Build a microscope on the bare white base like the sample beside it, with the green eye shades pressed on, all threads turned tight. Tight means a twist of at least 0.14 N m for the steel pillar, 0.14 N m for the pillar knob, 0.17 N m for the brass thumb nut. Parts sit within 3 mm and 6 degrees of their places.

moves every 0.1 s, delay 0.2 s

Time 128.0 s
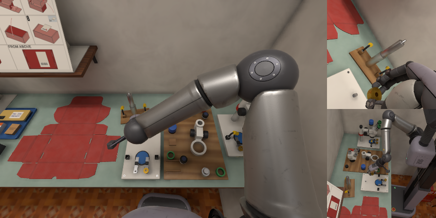C554 R470628312500600500467500595016t512523604i520551605m505552605r491536547e540541295

R495508473500476500500
R496509474500476500500
R496511475500476500500
R496512475500476500500
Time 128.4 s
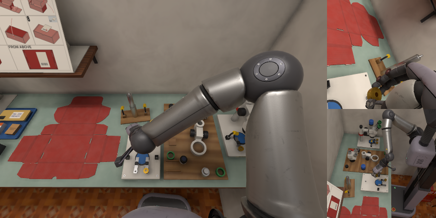C554 R468631303500600500441500581016t512523604i520551605m505552605r491536547e542542296

R496514475499476500500
R496515476499476500500
R497516478500476500500
R497518479500475500500
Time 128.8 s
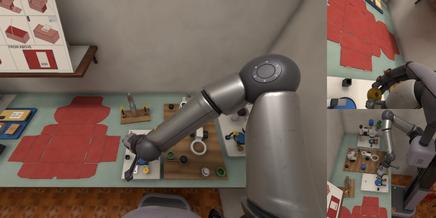C554 R467636295500600500421500561016t512523604i520551605m505552605r491536547e542545297

R498520481500475500500
R498521483500476500500
R498523485500476500500e500522507
R498524487500476500500e503526508
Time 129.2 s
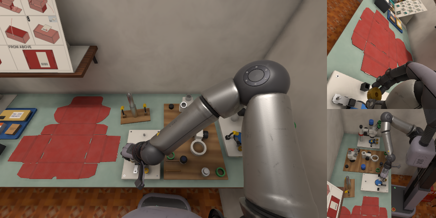C554 R466641288500600500408500539016t512523604i520551605m505552605r491536547e542548298

R499525491500476500500e502526507
R499524494500478500500e499520506
R500520496500482500500e493514503
R499515497500486500500e493508502
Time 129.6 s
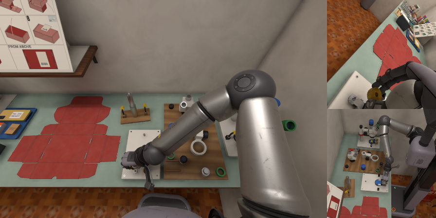C554 R466650284500600500400500508016t512523604i520551605m505552605r491536547e542558301

hold
hold
R500500500500499500500
R500500500
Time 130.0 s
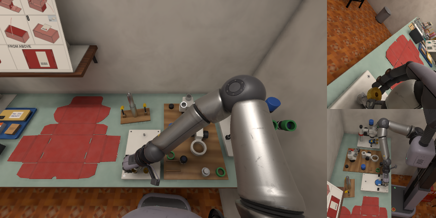C554 R466655283500600500400500493016t512523604i520551605m505552605r491536547e540559302

hold
hold
R499503500
R498506500
R498508500e505514503
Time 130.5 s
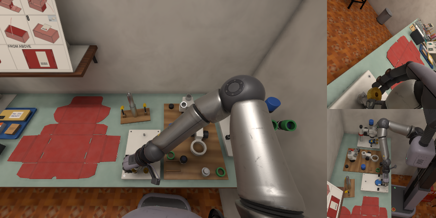C554 R466655283500600500400500492016t512523604i520551605m505552605r491536547e540559302

R499508500e504517502
R500508499e505514502
R500507499e502509501
Re502504501
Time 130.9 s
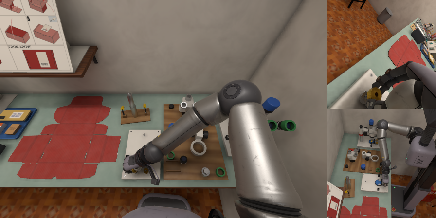C554 R466658283500600500400500492016t512523604i520551605m505552605r491536547e541565303

hold
hold
hold
hold
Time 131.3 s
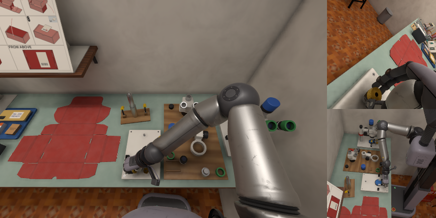C554 R466660283500600500400500492016t512523604i520551605m505552605r491536547e542566303

R499502500
R499503499501503500500
R499504499501521500500
R499502500500542500500
R500501501500559500500t502513497i499494498m500495498
R501501501500567500500t503514496i499493497e506571488
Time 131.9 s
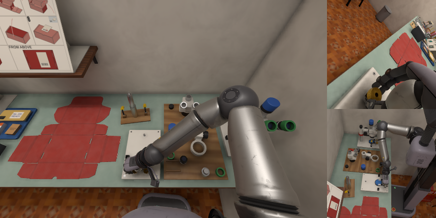C554 R465661283500600501400500505016t512522604i520550605m505551605r491536547e547576303

R501501501500570500500t503516496i499492497m500494497
R501500501500571500500t503515496e462544492
R501500500500571500500e445522497
R501500500501571500500e434505499
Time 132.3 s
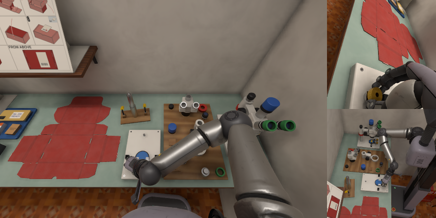C554 R465661283501600500424501565015t512523604i520551605m505551605r491536547e548593300

R501501500502571499500e433495497
R501500500502571499500e441496493
R501500499501570499500
R501500499501565499500t502512497i499494498m500495498e466509488
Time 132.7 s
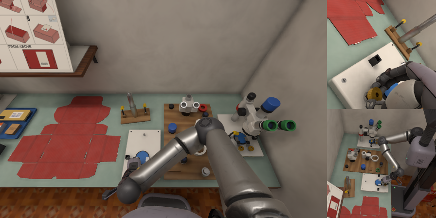C554 R466661284500600499506501600015t512523604i520550605m505551604r491536547e525597298

R500500499500529500500t501505499i499498499m500498499
R499500499501485500500t500499500i500501500m500501500
R499500499500451500500t500498500i500502500m500502500
R499499499500436500500t500497500i500503500m500503500
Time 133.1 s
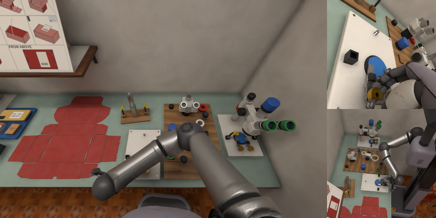C554 R466660284500600500560500580016t511523604i520551605m506552605r491536547e517597296

R500499499500431499500t500496500i500503500m500503500e521453515
R500498499500430500500t500496500i500503500
R500498499500430500500t500499500i500504500m500503500r500499502
R500498498500431500500t501505500i500498500m500497500r500498509
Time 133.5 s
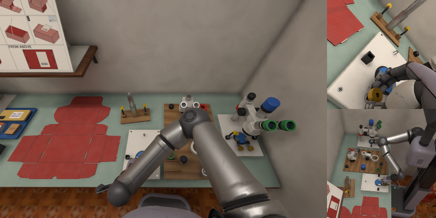C554 R466660284500600500491500600023t512519604i520555605m505556605r491536547e523581302

R501498498500431500500t501506500i500496500
R501498498499431500500t501506500i500496500e532465500
R501499499499430500500t501500500i500496500m500496500r500500502e531476499
R501499500499435500500t500502500i499500500m500499500e520485498
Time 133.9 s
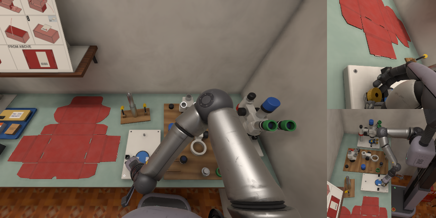C554 R466660283500600500421500562019t513522604i520553605m505554605r491534555e532566303

R499498499500471501500t500507498i499497499m500497499r500500499e530513501
R499498499500516501500t501514496i499494498m500495497r500500497
R500499498500550501500t501516495i499492497m499494497
R501499499499565500500t502517495i499494498m499494497e507563497
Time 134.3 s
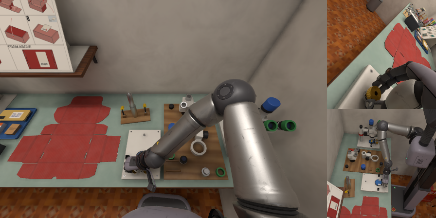C554 R466660283500600500400500507018t513523605i520554605m505553605r491534556e539564302

R500499500500570500500t503515496r500500498
R499499500500571500500i499492498m500493497r500500498
R499499500500571500500m500493498r500500498e452536493
R499499500500571500500e441515494
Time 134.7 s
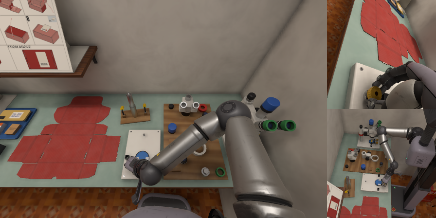C554 R466660283500600499424501565015t512525604i520553605m505553604r491534553e544584302

R499499500501571500500i498493498r500500498e440510491
R499499499502571499500
R500499499502571499500e463529482
R500499499501569499500t504515495r500501498e468517485
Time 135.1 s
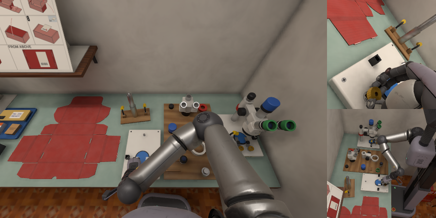C554 R466660283500600499506501600015t511524604i520552605m505552605r491534550e524595299

R500499499501550499500
R499498499501528499500e486498496
R499499500500510500500
R500499500t503510497i499495498m500496498r500501499
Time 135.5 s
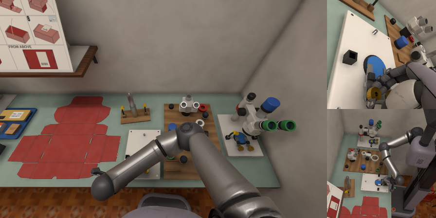C554 R466660283500600500569500572015t512524604i520552605m505552605r491535548e516600295

hold
Rr500501499
R499499500500490500500t501506499i499497499m500498499
R499499500500468500500t500501500i500499500m500499500r500499501
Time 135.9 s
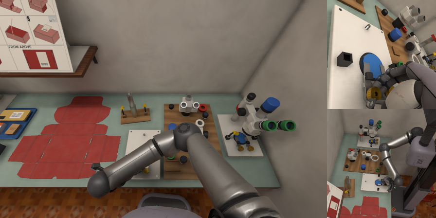C554 R466660283500600500573500569016t513524604i520553605m505552605r491536547e515599295

R499498500500448500500t500499500i500501500m500501500r500499501e511469514
R500499500500436500500t500498500i500502500m500502500
R500499500500431500500t500497500i500504500m500504500
R500499499500430500500t500497500e526453514
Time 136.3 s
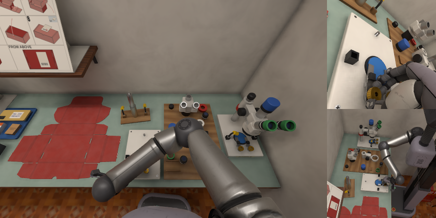C554 R466660283500600500542500591019t512522604i520554605m504554605r491535548e518591299

R501499498500430500500
R501499498500431500500
R501499499500431500500t500506500i500495500m501495500r500499508
R500499499500430500500t500505500i500495500m501495500
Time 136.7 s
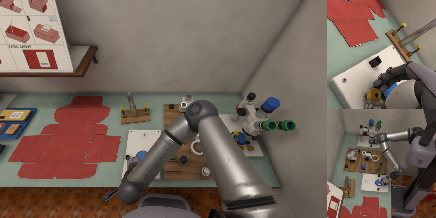C554 R466660283500600500462500592025t512520604i520558605m504557605r491535548e526575303

R501500499500430500500t500505500i500495500m501495500e531472499
R501500499500430499500t500499500i500495500e523480498
R500500500500451500500t500501500i500498500m500499500e523497500
R499500499499494501500t500506499i499497499m500496499r500500499
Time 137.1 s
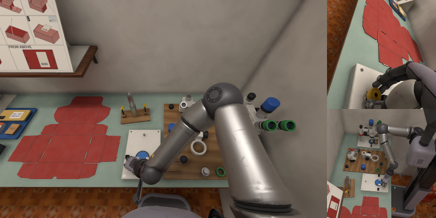C554 R466660283500600500406500535018t513523605i520553605m505554606r491534555e536563303

R499500499499535501500t501513497i499494498m499494498r500500497
R500500499499559500500t501517495i499492497m499493497
R501500499500568500500t503517495i499494498e498561498
R500500499500571500500t504517495i498492498m500492497r500500498
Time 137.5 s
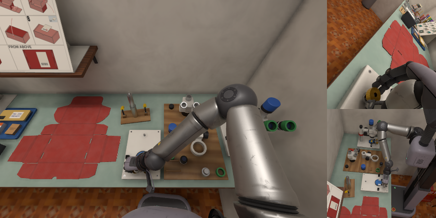C554 R465660283500600500405500530017t511523605i520552605m505552606r491534554e543575303

R500500499500571500500r500500498e462547493
R500500499500571500500r500500498e447527493
R500500500501571500500r500500498e444521490
R499499499501571499500e448517488
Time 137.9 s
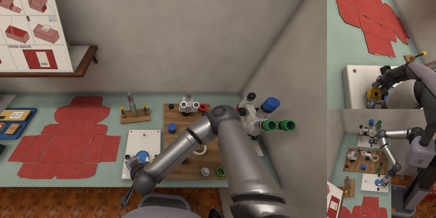C554 R466660283500600499456501590015t512524604i520552606m505552605r491534551e534590301

R499499499501571499500i499492497r500501498
R499499499501571499500e467525483
R499499499501551500500t502509498i499496499m500495498r500500499e475511489
R499499499501508500500t501501500i499500500m500499500r500499501
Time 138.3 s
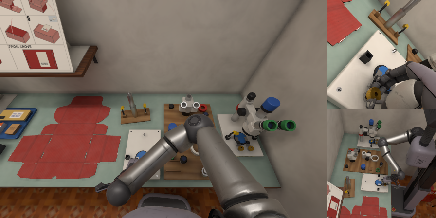C554 R466660284500600499535501594015t512524604i520552605m505552606r491534549e519598297

R499499499500467500500t501499500i500502500m500501500
R499499499500442500500t501497500i500503500m500502500e513458516
R500499499500433500500t500496500i500503500m500503500
R500499499500431500500t500495500i500506500m500506499r500500501e524453513
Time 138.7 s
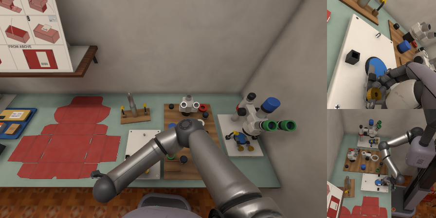C554 R466660283500600500541500591019t512522605i520554606m505554606r491534550e518591299

R500499499500431499500t500498500r500500503
R501499499500431499500t501500500i500503500r500500504
R500499499500430500500t501507500i500494500m500495500r500500505
R500499498500430500500i500494500m500495500
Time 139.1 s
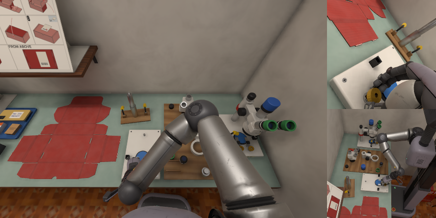C554 R466660283500600500462500593028t512518605i520559606m505559605r491534551e526574303

R501500499500430500500t500506500i500493500m500495500e531474499
R501500499500430500500t500500499i500493500m500495500e524482498
R500500501499451501500i500493500m501500500e525498500
R499499501499494501500t500507498i499497498m500498499
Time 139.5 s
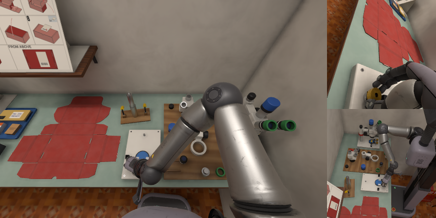C554 R466660283501600500406501535018t513523605i520554606m505555605r491534556e536563303

R499500500499535501500t501513497i498494497m500496498r500500498
R500500499500560500500t501518495i498493496m499493497
R500500500500568500500r500500497e497563497
R500500500500571500500i499492497
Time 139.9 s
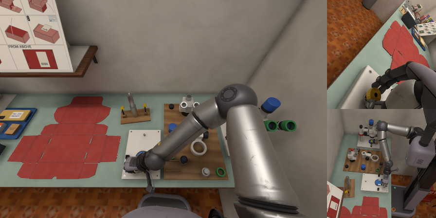C554 R466660283500600500405500530016t512524604i520552605m505553605r491534555e543575303

R500500500500571500500t503515496r500500498e463546493
R500499500500571500500r500500498e446525493
R500499500500570500500e443516491
R500499500501570499500r500500498e449515489
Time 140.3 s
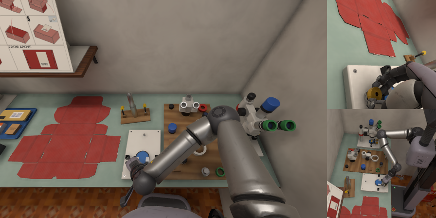C554 R466660283500600499457501590015t512525604i520552605m505553605r491534552e533591301

R500499500501570499500
R500499500501569499500r500501498e469527483
R500499500501559499500e476516487
R500499500501537500500
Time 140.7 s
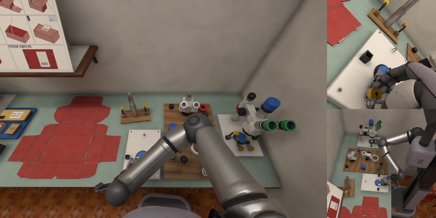C554 R466660283500600499527501596015t512525604i520552605m505553605r491534550e521595298

R500499500501517500500r500501498
Rt502511497i499494498m500496498
Ri499494499
Rr500501499
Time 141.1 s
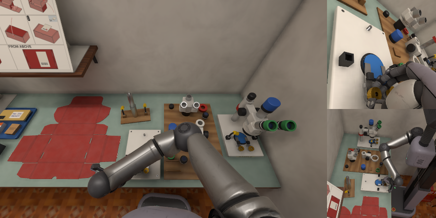C554 R466660283500600500572500570015t512525604i520552605m505553605r491535549e515599295

R500499500500498500500t502509498i499495499m500496499
R500499500500480500500t501503499i500498499m500498499
R500499500500458500500t500499500i500500499m500501500r500499501
R500499500500440500500t500498500i500502500m500502500e514463516
R500499499500433500500t500497500i500503500m500503500
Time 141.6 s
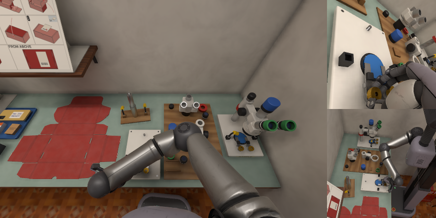C554 R466660283500600500564500577017t513524604i521553606m505554605r491536547e516596296

R501499499500431499500t499496500i500505500m500504500
R501499499500430499500m500502500e527453512
R501499499500430500500i500503500m500501500r500500501
R501499498500430500500t500505500i499496500m501497500r500499508
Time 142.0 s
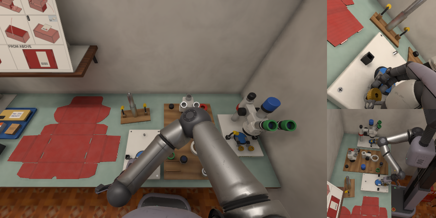C554 R466660283500600500492500600024t512520605i521557605m505558605r491535548e522580302

R501499498500431500500t501506500i499495500m501496500
R500499499500431500500t501506500i499494500r500499506e531465500
R500500500499431499500t501500500i500495500m500496500e529476499
R501501500499435500500t500499500i500494500m500501500e519484498
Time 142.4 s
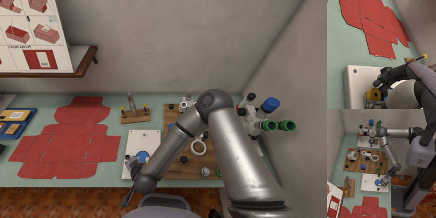C554 R466660283500600500421500562019t513523605i520554605m505555605r491534555e532566303

R500500501500471501500t499506498i500497499m500498499e523509500
R499500500500516501500t500513496i499495497m500496498r500500498
R499500499499550501500t501517495i498492497m500493498
R500500500499565500500t502515496i499494498m500495499r500500497e507562499
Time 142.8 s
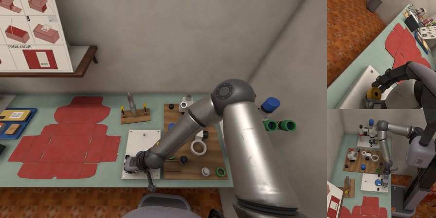C554 R466660283500600501400500509017t513523605i520553606m505554605r491534555e541567303

R500499501499570500500t503516496i499493498m499494498
R499500501500571500500r500500498
R499500500500571500500r500500498e454537493
R500500500501571500500t503515495r500500498e443521492
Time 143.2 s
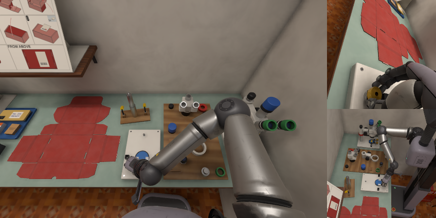C554 R466660283500600499431501572015t512525604i521552605m505554605r491534552e540587302

R500499500501571499500e442512490
R500499500501570499500r500500498
R500499500501570499500
R500499500501565500500t503512496i498494498m500495498e472520485
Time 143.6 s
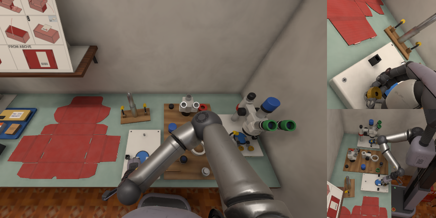C554 R466660283500600499496501600015t512525604i521552605m505553605r491534551e527592300

R500499500501528500500t501505499i499498499m500498499
R500498500501484500500t500499500i500501500m500501500r500500501
R500498500500450500500t500498500i501502500m500502500
R500498500500435500500t500497500i501503500m500503500
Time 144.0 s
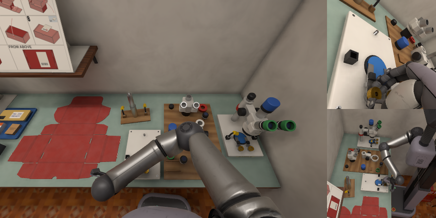C554 R466660283500600500560500580016t512524604i520553605m505554605r492534549e517597296

R501499500500431499500t499496500i500504500m500504500e523454515
R501499499500430499500m500502500
R501499499500431500500m500501500
R500499498500431500500t500505500i499496500m501498501r500500505
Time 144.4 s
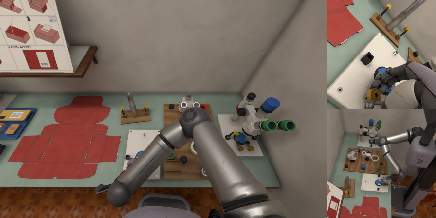C554 R466660284500600500492500600024t512520605i521557605m505557605r492534550e523581302

R500499498500431500500t501506500i499494500m501496501
R501499498500430500500t501506500m501496500e532465500
R501500500499430500500t500500499i500494500m500494500r500500502e530475499
R501501501499435500500t500501500i500499500m500498500e520486498
